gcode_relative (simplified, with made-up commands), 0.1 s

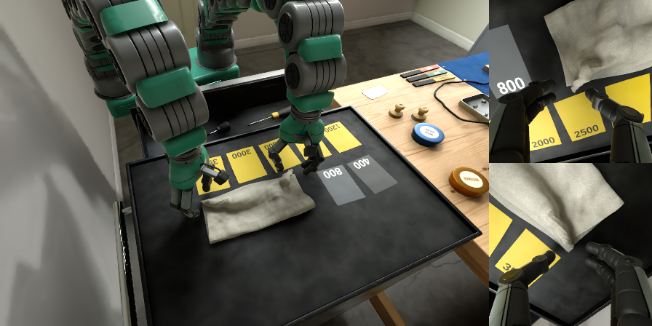R 757 -165 987, 3 3 -100, 58 -82 -1, 45, tips 0 -32 146, 12 31 147, -12 30 147. L 788 69 988, 8 -4 -100, -49 -87 0, 44, tips 0 31 145, 12 -30 146, -12 -30 146. Camera 1060 -236 1474, -54 33 -77, 50 87 2

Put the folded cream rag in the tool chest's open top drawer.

T1 G91 G1 X2.1 Y2.4 Z5.9 A0.5 B-0.7 C1.3 S44.3
T2 G91 G1 X1.6 Y-2.6 Z5.7 A-0.2 B-0.6 C-3.2 S45.0
